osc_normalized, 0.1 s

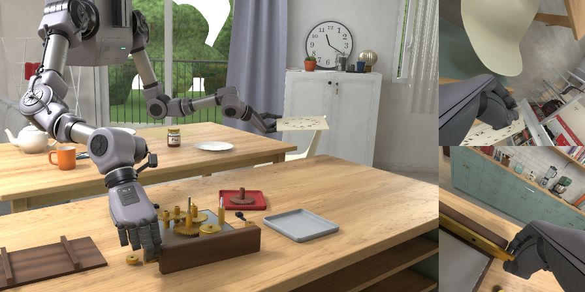R 486 -690 899, 11 9 -99, 66 -75 0, 13, tips 15 33 125, 22 60 126, 5 61 125, -11 40 66, -27 38 60. L 626 349 998, 86 46 22, -19 -11 97, 0, tips 15 -40 124, 21 -52 125, 5 -53 125, -11 -54 121, -29 -53 108. Base. Camera 797 -1425 1301, -22 95 -23, 97 24 2

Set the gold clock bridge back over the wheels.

[0.000, 0.000, 0.000, 0.000, 0.000, 0.000, 0.95, 0.000, 0.016, 0.000, -0.001, -0.013, 0.001, 0.000, -0.009, 0.001, 0.000, 0.000, 0.000, 0.000, 0.000, 0.000, 0.000, 0.000, 0.000, 0.000, 0.000, 0.000, 1.00, 0.000, 0.000, 0.000, 0.000, 0.000, 0.000, 0.000, 0.000, 0.000, 0.000, 0.000, 0.000, 0.000, 0.000, 0.000, 0.000, 0.000, 0.000]
